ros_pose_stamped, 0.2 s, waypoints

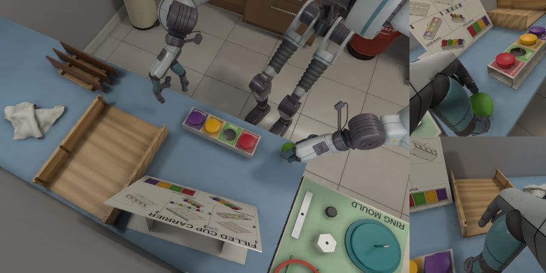R 670 -164 940, 10 38 -92, 96 -27 0, 46, tips 21 12 153, 21 103 155, 9 54 93. L 506 270 847, -7 -36 -93, -97 23 -1, 33, tips 21 -20 153, 22 -94 155, 9 -54 93. Camera 957 284 1735, -28 -29 -92, -69 72 -1
right_pose: {position: {x: 0.6702, y: -0.1642, z: 0.9405}, orientation: {x: -0.780, y: -0.594, z: -0.157, w: 0.122}}
right_gripper: {position: 0.0461}
right_thumb: {thumb_x: 0.0213, thumb_y: 0.0124, thumb_z: 0.1528}
right_index: {index_x: 0.0214, index_y: 0.1033, index_z: 0.1547}
right_middle: {middle_x: 0.0085, middle_y: 0.0543, middle_z: 0.0926}
left_pose: {position: {x: 0.5060, y: 0.2704, z: 0.8468}, orientation: {x: 0.610, y: -0.770, z: 0.121, w: 0.143}}
left_gripper: {position: 0.0335}
left_thumb: {thumb_x: 0.0215, thumb_y: -0.0204, thumb_z: 0.1532}
left_index: {index_x: 0.0215, index_y: -0.0944, index_z: 0.1547}
left_middle: {middle_x: 0.0087, middle_y: -0.0542, middle_z: 0.0926}

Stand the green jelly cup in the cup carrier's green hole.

right_pose: {position: {x: 0.6828, y: -0.2184, z: 0.9485}, orientation: {x: -0.780, y: -0.593, z: -0.158, w: 0.122}}
right_gripper: {position: 0.0464}
right_thumb: {thumb_x: 0.0213, thumb_y: 0.0125, thumb_z: 0.1529}
right_middle: {middle_x: 0.0085, middle_y: 0.0542, middle_z: 0.0921}
left_pose: {position: {x: 0.5056, y: 0.2703, z: 0.8451}, orientation: {x: 0.610, y: -0.770, z: 0.121, w: 0.143}}
left_gripper: {position: 0.0297}
left_thumb: {thumb_x: 0.0208, thumb_y: -0.0225, thumb_z: 0.1531}
left_index: {index_x: 0.0215, index_y: -0.0921, index_z: 0.1547}
left_middle: {middle_x: 0.0087, middle_y: -0.0544, middle_z: 0.0923}
